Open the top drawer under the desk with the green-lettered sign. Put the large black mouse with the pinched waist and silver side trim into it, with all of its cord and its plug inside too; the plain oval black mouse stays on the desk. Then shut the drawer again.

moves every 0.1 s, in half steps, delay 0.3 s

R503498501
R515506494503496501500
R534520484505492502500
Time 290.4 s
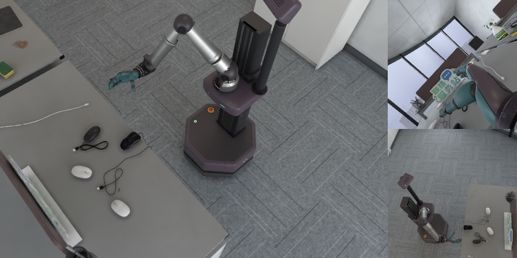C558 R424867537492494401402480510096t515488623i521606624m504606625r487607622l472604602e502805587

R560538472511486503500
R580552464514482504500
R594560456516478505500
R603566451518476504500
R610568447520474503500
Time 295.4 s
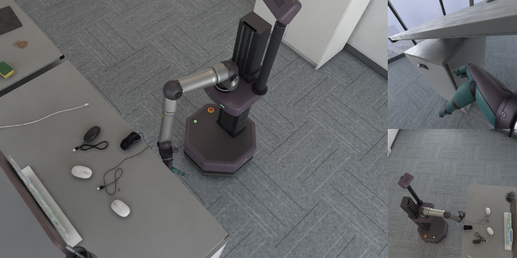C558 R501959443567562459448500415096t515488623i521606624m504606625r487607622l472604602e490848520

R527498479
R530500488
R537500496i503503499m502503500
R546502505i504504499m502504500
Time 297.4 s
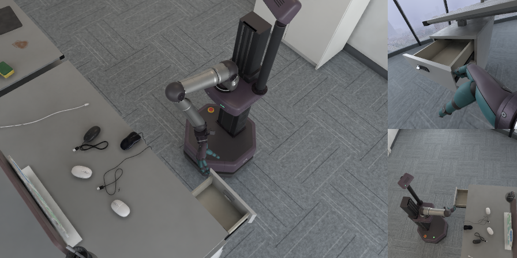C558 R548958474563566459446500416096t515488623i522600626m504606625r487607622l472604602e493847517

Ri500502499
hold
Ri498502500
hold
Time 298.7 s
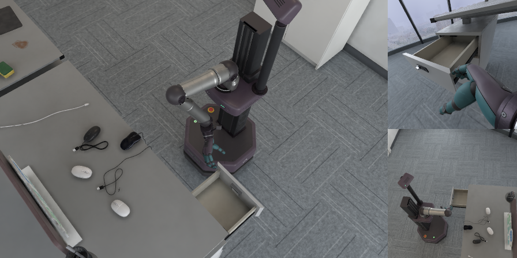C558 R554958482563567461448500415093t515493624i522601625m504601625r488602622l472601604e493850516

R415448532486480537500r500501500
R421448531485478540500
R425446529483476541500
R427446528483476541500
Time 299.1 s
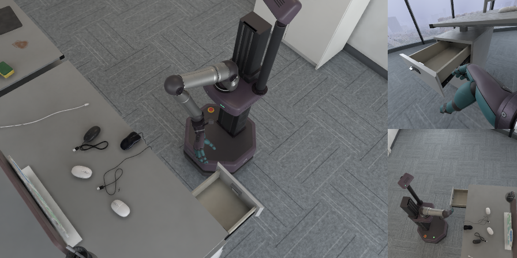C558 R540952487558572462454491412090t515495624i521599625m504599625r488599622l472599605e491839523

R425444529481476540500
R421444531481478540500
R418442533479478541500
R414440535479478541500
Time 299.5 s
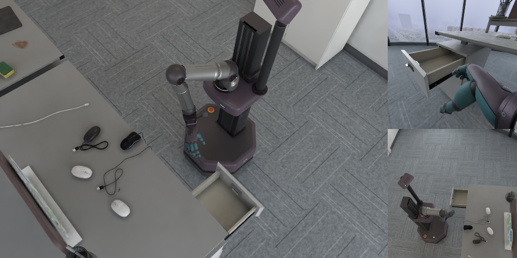C558 R527944491546580462469474409090t515495624i521600625m504599625r488600622l472599605e493826529

R410436535479478541500
R406434537479478541500
R401432540481478540500
R396430540482478542500
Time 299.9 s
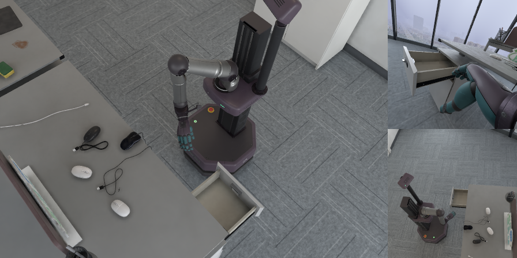C558 R514935496532585458488459409090t515495624i521600625m504599625r488600622l472599605e496817536

R394428535484478543500
R392428531487478543500
R391430522491478543500
R391434513494478544500
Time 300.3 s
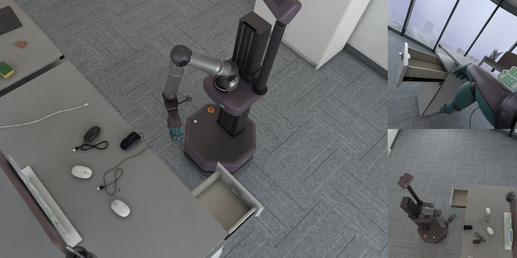C558 R498925502518585451509449414090t515495624i521600625m504599625r488600622l472599605e499810543

R396438501500478546500
R401444494502480546500
R412450488505480547500
R421458484507480546500
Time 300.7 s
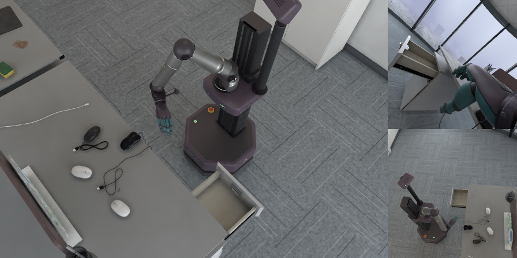C558 R480914505504585448532449420090t515495624i521600625m504599625r488600622l472599605e502805547

R427462483509482545500
R431464482511482546500
R435466480511482546500
R438466481512482543500
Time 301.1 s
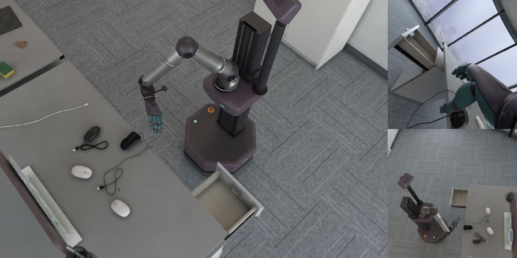C558 R464906504488585449552462424090t515495624i521600625m504599625r488600622l472599605e506802547

R444470485510484540500
R450474488510486535500
R459478491507490530500
R468482492506492524500
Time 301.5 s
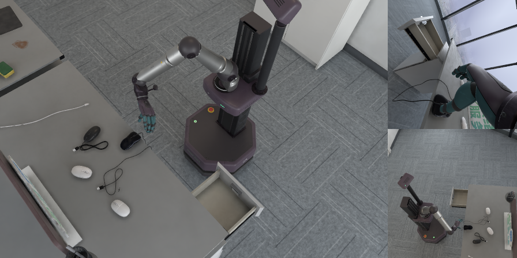C558 R452900501472583452567481428090t515495624i521600625m504599625r488600622l472599605e509800545

R481488494
hold
hold
hold
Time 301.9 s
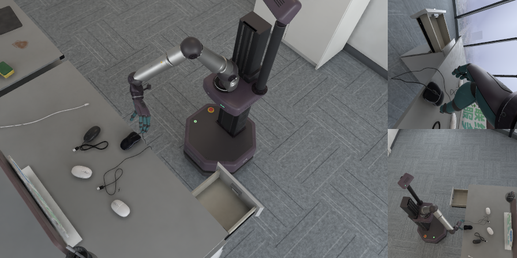C558 R445897499461580454574497433090t515495624i521600625m504599625r488600622l472599605e510799544

R501498502
hold
R494510494
R481528481
R469552467
R461570457
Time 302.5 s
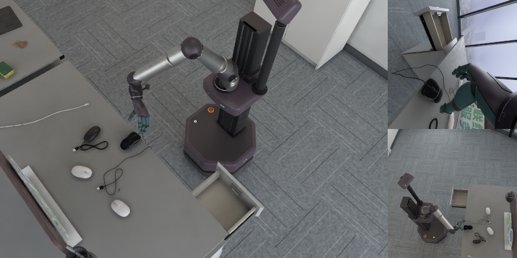C558 R443896499459579454575500433090t515495624i521600625m504599625r488600622l472599605e511799543

R461578457
R468576465
R477568474
R484558483
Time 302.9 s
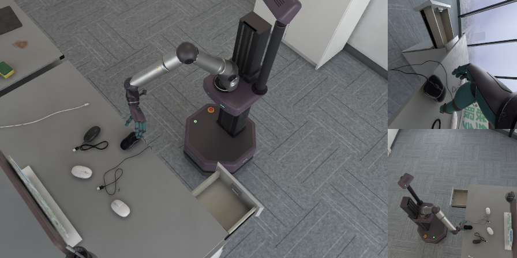C558 R438904494459579454575500433090t515495624i521600625m504599625r488600622l472599605e505804541

R492542489
hold
hold
hold
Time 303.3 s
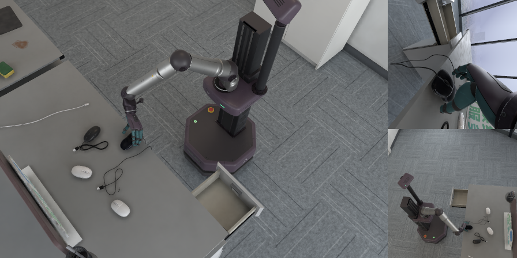C558 R434915489459579454575500433090t515495624i521600625m504599625r488600622l472599605e498813537

R501500502
hold
Rt501509500i501496500m500493500
Rt503522501i501486502m500485500
Rt503531501i502485502m499489502
Rt503525500i501485501m499492502
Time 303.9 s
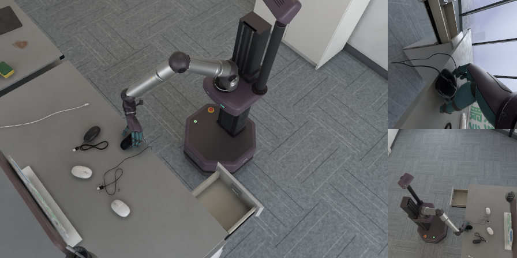C558 R434917489459579454575500433089t515495624i521599625m504599625r488600622l472599605e497815536

Rt502523499i500486500m500492502
Rt503528495i500485500m500490501
Rm500489500
Rm500488499
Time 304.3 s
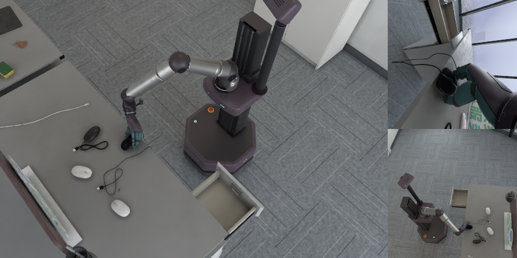C558 R434917489459579454575500433053t518519626i523587627m503587627r488600622l472599605e497815536

hold
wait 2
R503480501
R503460501
R500432500
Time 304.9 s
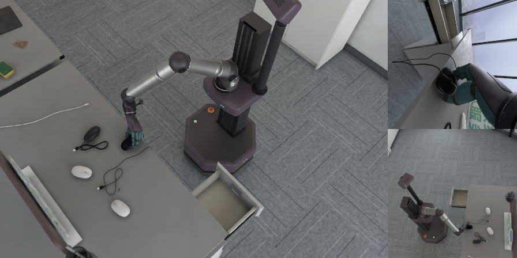C558 R434917489459579454575500433052t519520627i523588627m503586628r488600622l472599605e497815536

R500414500
R503412501
R503418501
R503444501
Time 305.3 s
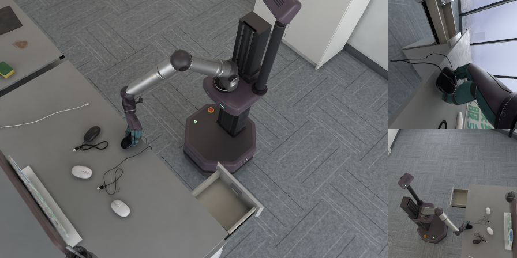C558 R434911489459579454575500433051t520520627i523588627m503585629r488600622l472599605e499813537

R501468502
hold
hold
hold
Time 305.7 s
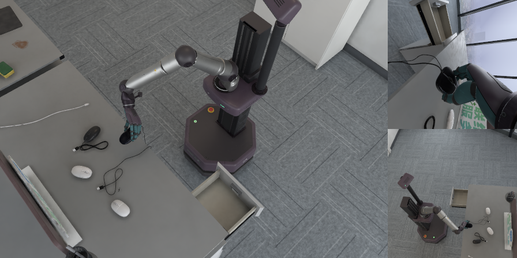C558 R434899489459579454575500433051t521520627i523588627m503585629r488600622l472599605e504807538

hold
hold
hold
hold
R522496486
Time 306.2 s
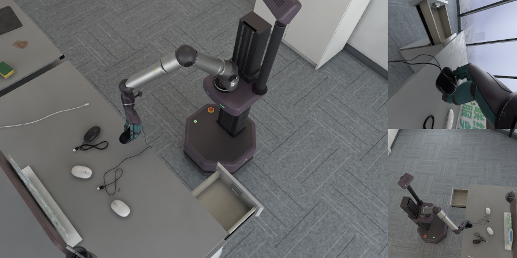C558 R434898489459579454575500433051t521520627i523588627m503585629r488600622l472599605e504806538

R544492472
R571488455
R586488445500498500500
R600486437
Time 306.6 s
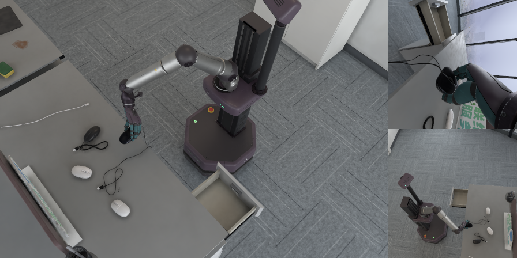C558 R435898488459579454575500433051t521520627i523588627m503585629r488600622l472599605e505806538

R608486431500498500500
R617484426
R620484424500498500500
R622484423
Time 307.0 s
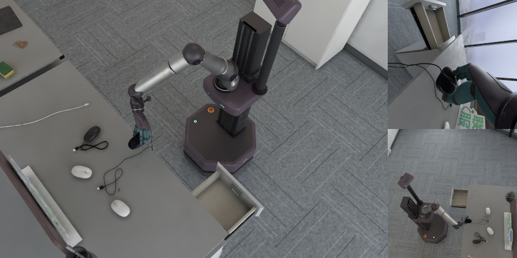C558 R448896479459579454575500434051t521520627i523588627m503585629r488600622l472599605e512801536

R620486424
R620488424500498500500
R621492421
R622500423
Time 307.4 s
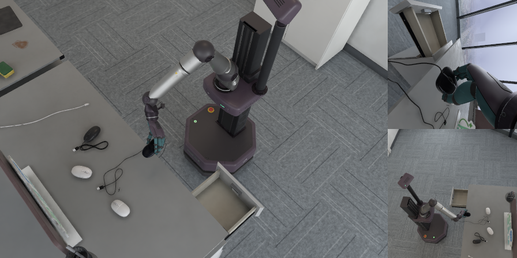C558 R467894466460579454575500434051t521520627i523588627m503585629r488600622l472599605e524794535

R622506423
R620512424500498500500
R620514424
R620518424
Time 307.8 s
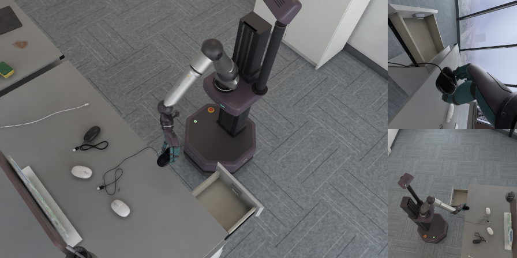C558 R486894454460579454576500435051t521520627i523588627m503585629r488600622l472599605e533791534

R619520425497498499500
R620520424
R619520425
R619520425500498500500
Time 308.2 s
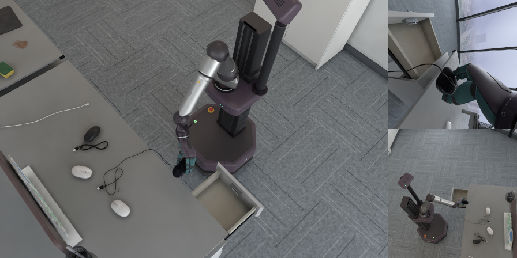C558 R505896441460579454576501435051t521520627i523588627m503585629r488600622l472599605e539790531

R619520425
R620520424500498500500
R620520424
R619528425
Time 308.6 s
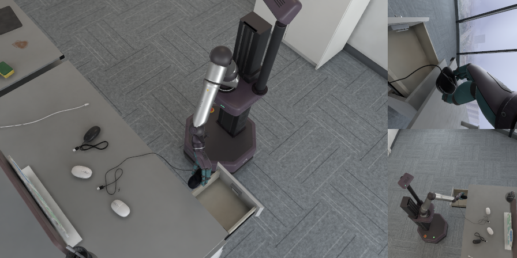C558 R524900428461579453577500436051t521520627i523588627m503585629r488600622l472599605e542792525

R613538428497498499500
R596562434
R579586444
R551612459500498500500
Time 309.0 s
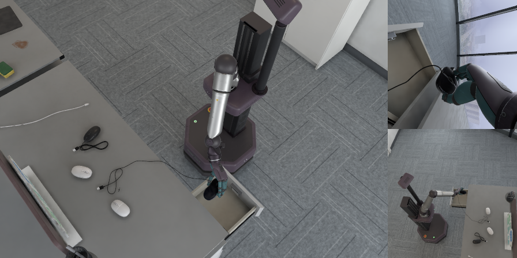C558 R543904415461579453577500436051t521520627i523588627m503585629r488600622l472599605e547796517

R526626472
R504636482
R490638485
R482638483e524614430
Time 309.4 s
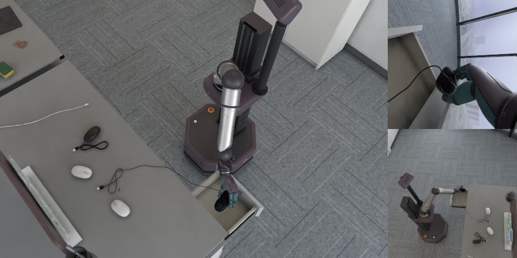C558 R555918406462579452578500437051t521520627i523588627m503585629r488600622l472599605e556806504

R473636480e511620435
R470632478e499622444
R465626473e483622452
R462614472e475616461
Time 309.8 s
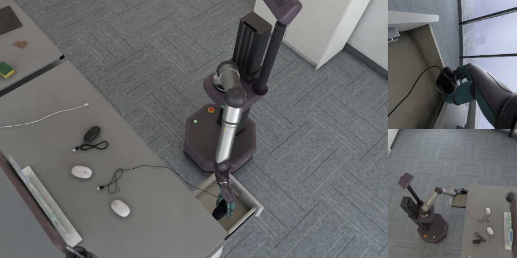C558 R553941403462579452578500437051t521520627i523588627m503585629r488600622l472599605e561822492

R464600472e470608470
R469584476e471594479
R473572478e472584486
R477558483
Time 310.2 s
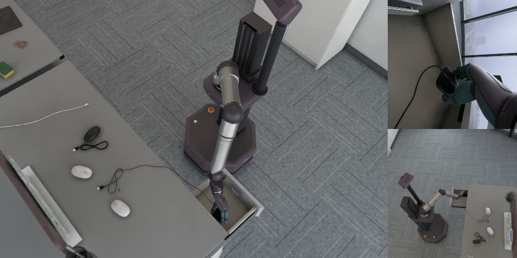C558 R548961399462579452578500437051t521520627i523588627m503585629r488600622l472599605e559841484

R482544487
R492526493
hold
hold
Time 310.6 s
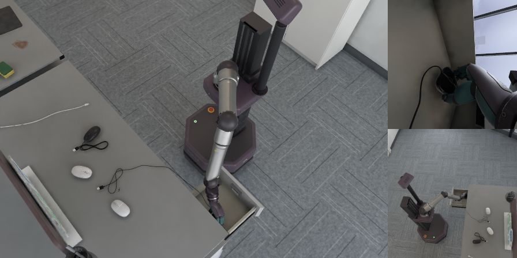C558 R543973395462579452578500437051t521520627i523588627m503585629r488600622l472599605e555855481

hold
Rt500520496i500489500m500491499
R499498503t500507499i500496500m500497500
Rt500499500i500501500m500501500r500501500l500501500
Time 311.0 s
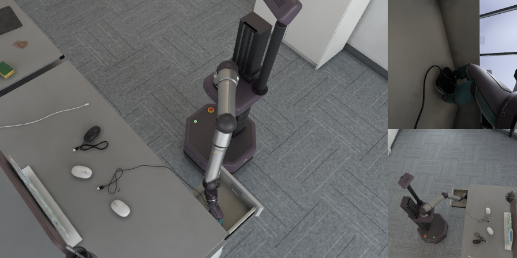C558 R543975394462579452578500437051t521520627i523588627m503585629r488600622l472599605e554859481

Rt500497500i500503501m500503500r500504500l500502499
Rt500495500i500504501m500505500r500506500l500502499
Rt497475497i499511498m501514497r500505500l500503498
R501496502t496479497i499511497m501509497r500503500l500503498
R506484506t496486498i499509498m501504498l500503498
R513466511t497498499i499508498m500498499
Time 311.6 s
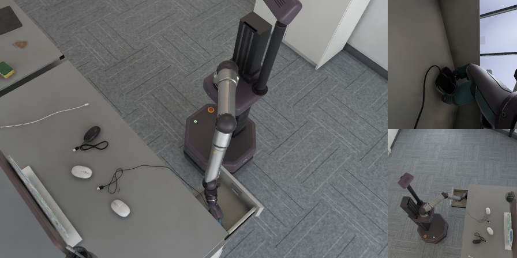C558 R542975394462579452578500437059t521517627i523592628m503589629r487604622l472601604e553859481

R521444518
R526426522i499501500r500497500
R532410530i500498501r500495500l500501499
R537396535i500495501r500492500l500499501
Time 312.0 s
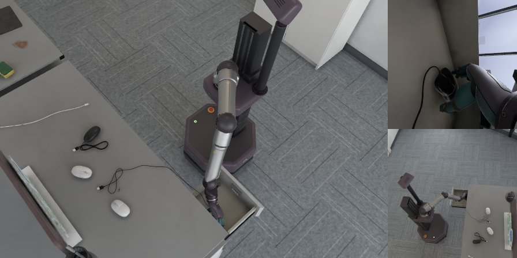C558 R543974395462579452578500437088t516497624i522603625m504597626r487607622l473601604e554857481

R545388542i500496500r500493500l500497501
R553386549i500495500r500495500l499497502
R559396555i500499498
R563410557l500498501
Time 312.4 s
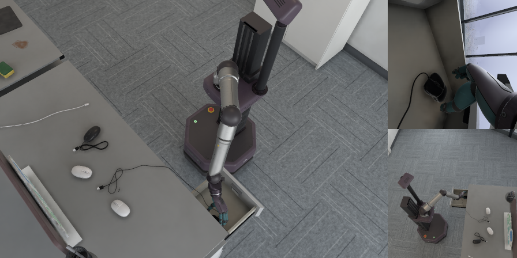C558 R548961399462579452578500437085t516498624i521601626m503596625r487601622l473599605e558843483

R556426554i500501498l500499500
R550440546
R533460532
Rl500501500
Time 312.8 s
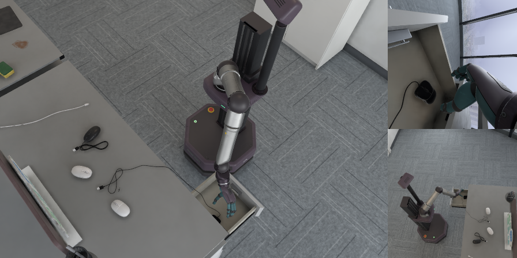C558 R557944406462579452578500437082t516498624i521594626m503596625r488596622l472596606e565826490

hold
R501496502
hold
hold
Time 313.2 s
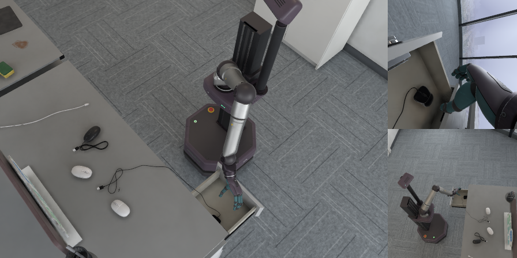C558 R563937412462579452578500437083t516498624i521595625m503596625r488596622l472596606e570818495

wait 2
R499498503t499499500i499502500m500494499r500498500
Rt500496500i498505500m501473491r500482497l501492503
Rt500493500i496508499m502454470r501454481l503469502
Rt500492499i495507498m502458455r502449456l507445481
Rt500494499m502478461r502467451l506453456
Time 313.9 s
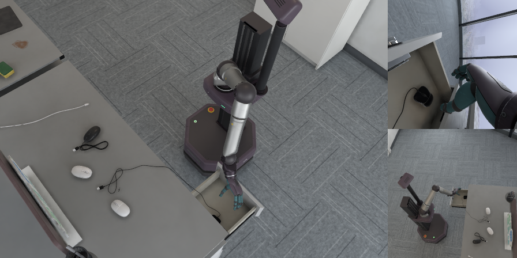C558 R563936412462579452578500437082t515498624i521596625m503594625r488596622l472597606e570818495

Rm501494479r501490466l503478454
Ri500501500m500499493
Rr501500496l500501494
Rl500500498
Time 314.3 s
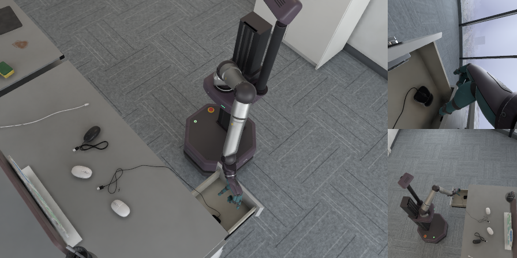C558 R563936412462579452578500437070t515489623i515604624m506544582r489541580l479541588e570818495

R499494503t500505502i500490502r500500499l500500498
R488474502498502501500t500512502i500489502
R472448504499506503500t500512501i500487501
R457418505497508504500t500511500i500489500
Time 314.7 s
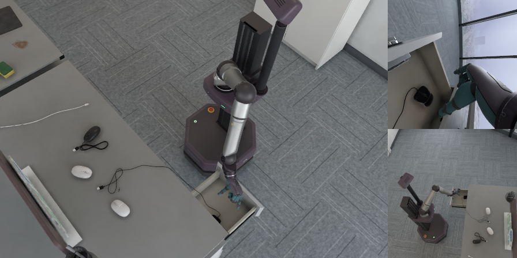C558 R563936412462579452578500437072t515488623i515606624m506544575r490540567l479538562e570818495

R446398506497510504500i500490500
R438384506497512504500i500490500
R429376507497514504500t500503498i500489499
R420378507497514504500t500509500i500489500
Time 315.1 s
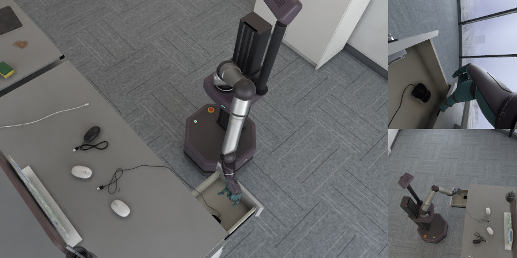C558 R560930412460578453577500436051t515500626i515590626m506543575r490540566l478539560e569813498

R407386509497516504500t500512500i500488500
R390406511497516504500t500511500i500496500
R377426512497516504500t500510500i500494500e425472547
R363454512497516504500t500510500e427488533
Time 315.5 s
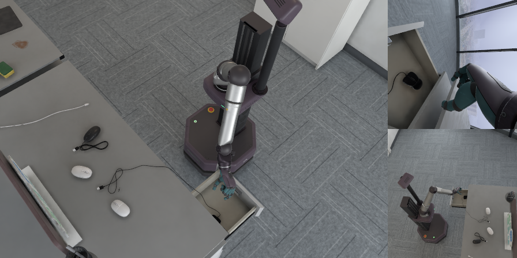C558 R549912413455577454572501431038t515507624i515576625m506543575r490540566l478539560e561801509

R357476513497514504500t500501499i500496499e431500519
R354494515497514504500t500512497i501485496m500500498r500500498l501501498e433510506
R354504515497514504500t500503499i500496499m500500499r501500500l501500500
R354508515497514504500t501513497i501489497m500500498r500500498l500500498
